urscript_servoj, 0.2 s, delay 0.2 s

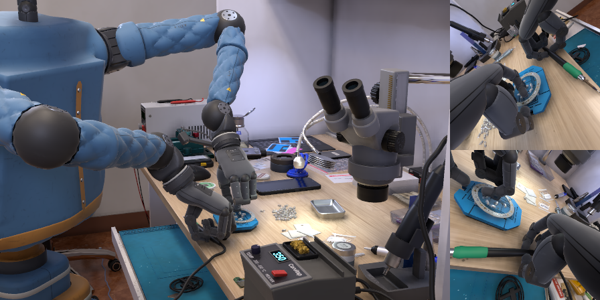R joints 90 13 -107 105 -144 67 -93, 489 50 -2, 0 0 -100, 92 39 0, 0, tips 16 35 106, 25 55 108, 6 44 69, -13 38 64. L joints -61 129 38 127 23 -31 80, 470 188 19, 4 -3 -100, -80 60 -5, 7, tips 17 -30 107, 25 -63 108, 6 -44 75, -13 -40 67. Torso joints 254. Camera 1034 -947 483, -44 86 -25, 89 46 -1
servoj([1.5711, 0.2190, -1.8726, 1.8399, -2.5139, 1.1755, -1.6300]) # right
rq_move(255) # right
set_thumb([0.016, 0.035, 0.106]) # right
set_index([0.025, 0.055, 0.108]) # right
set_middle([0.006, 0.044, 0.069]) # right
set_ring([-0.013, 0.038, 0.064]) # right
servoj([-1.0720, 2.2562, 0.6606, 2.2221, 0.4032, -0.5473, 1.3928]) # left
rq_move(237) # left
set_thumb([0.017, -0.030, 0.107]) # left
set_index([0.025, -0.063, 0.108]) # left
set_middle([0.006, -0.044, 0.075]) # left
set_ring([-0.013, -0.040, 0.067]) # left
set_torso([0.254])

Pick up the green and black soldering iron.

servoj([1.5829, 0.2224, -1.8656, 1.8498, -2.4991, 1.1848, -1.6309]) # right
set_thumb([0.020, 0.050, 0.099]) # right
set_index([0.024, 0.041, 0.099]) # right
set_ring([-0.013, 0.033, 0.067]) # right
servoj([-1.0708, 2.2569, 0.6603, 2.2218, 0.4047, -0.5469, 1.3926]) # left
rq_move(242) # left
set_thumb([0.017, -0.033, 0.107]) # left
set_index([0.025, -0.061, 0.109]) # left
set_middle([0.006, -0.044, 0.074]) # left
set_ring([-0.013, -0.040, 0.066]) # left
